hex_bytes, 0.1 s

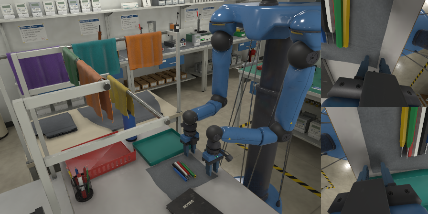R 122 814 1050, 0 100 0, -86 0 -51, 37. L 215 813 891, 0 100 0, 86 0 51, 33. Base. Camera 834, -2 45 89, 100 5 0

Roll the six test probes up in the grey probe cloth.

7FF80081780280080EA728037FC810800800800A6E800800800
